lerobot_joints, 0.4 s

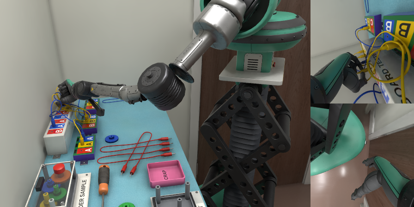R joints -3 21 -68 33 20 -20 50, -21 -270 450, -68 -6 -73, 73 -6 -68, 96, tips 15 -12 123, 21 106 124, 4 106 125, -13 107 122, -28 104 102. L joints 31 42 -43 76 26 -8 -46, 659 287 907, 83 35 -43, -42 91 -5, 0, tips 18 -35 106, 19 -57 108, 6 -45 63, -10 -43 56, -22 -42 51. Torso joints 350. Base. Camera -103 953 1319, 40 -81 -42, -90 -43 -3
{"right_j1.pos": -3.1, "right_j2.pos": 20.9, "right_j3.pos": -68.5, "right_j4.pos": 33.3, "right_j5.pos": 20.5, "right_j6.pos": -19.6, "right_j7.pos": 50.5, "right_grip.pos": 100, "right_thumb_x.pos": 15.0, "right_thumb_y.pos": -12.1, "right_thumb_z.pos": 123.0, "right_index_x.pos": 21.1, "right_index_y.pos": 105.7, "right_index_z.pos": 124.2, "right_middle_x.pos": 4.0, "right_middle_y.pos": 106.4, "right_middle_z.pos": 125.3, "right_ring_x.pos": -12.5, "right_ring_y.pos": 106.7, "right_ring_z.pos": 121.6, "right_little_x.pos": -28.2, "right_little_y.pos": 104.4, "right_little_z.pos": 102.2, "left_j1.pos": 31.4, "left_j2.pos": 41.6, "left_j3.pos": -42.9, "left_j4.pos": 75.5, "left_j5.pos": 26.1, "left_j6.pos": -7.7, "left_j7.pos": -46.2, "left_grip.pos": 0, "left_thumb_x.pos": 17.9, "left_thumb_y.pos": -35.2, "left_thumb_z.pos": 106.0, "left_index_x.pos": 18.8, "left_index_y.pos": -56.6, "left_index_z.pos": 108.2, "left_middle_x.pos": 6.2, "left_middle_y.pos": -44.7, "left_middle_z.pos": 62.9, "left_ring_x.pos": -10.2, "left_ring_y.pos": -42.6, "left_ring_z.pos": 56.0, "left_little_x.pos": -21.8, "left_little_y.pos": -41.7, "left_little_z.pos": 51.0, "t1.pos": 350.1, "forward.pos": 0.0, "left.pos": 0.0, "turn_left.pos": 0.0}

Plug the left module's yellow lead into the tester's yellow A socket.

{"right_j1.pos": -3.1, "right_j2.pos": 21.0, "right_j3.pos": -68.5, "right_j4.pos": 33.6, "right_j5.pos": 20.5, "right_j6.pos": -19.8, "right_j7.pos": 50.5, "right_grip.pos": 100, "right_thumb_x.pos": 14.9, "right_thumb_y.pos": -12.0, "right_thumb_z.pos": 123.1, "right_index_x.pos": 21.1, "right_index_y.pos": 105.6, "right_index_z.pos": 124.3, "right_middle_x.pos": 3.9, "right_middle_y.pos": 106.3, "right_middle_z.pos": 125.3, "right_ring_x.pos": -12.6, "right_ring_y.pos": 106.7, "right_ring_z.pos": 121.6, "right_little_x.pos": -28.2, "right_little_y.pos": 104.3, "right_little_z.pos": 102.2, "left_j1.pos": 31.2, "left_j2.pos": 40.5, "left_j3.pos": -43.6, "left_j4.pos": 72.5, "left_j5.pos": 25.7, "left_j6.pos": -5.2, "left_j7.pos": -46.4, "left_grip.pos": 0, "left_thumb_x.pos": 19.3, "left_thumb_y.pos": -50.8, "left_thumb_z.pos": 97.9, "left_index_x.pos": 21.7, "left_index_y.pos": -42.2, "left_index_z.pos": 99.2, "left_middle_x.pos": 6.2, "left_middle_y.pos": -44.7, "left_middle_z.pos": 63.9, "left_ring_x.pos": -10.4, "left_ring_y.pos": -42.2, "left_ring_z.pos": 56.4, "left_little_x.pos": -21.8, "left_little_y.pos": -41.7, "left_little_z.pos": 52.0, "t1.pos": 350.0, "forward.pos": 0.0, "left.pos": 0.0, "turn_left.pos": 0.0}
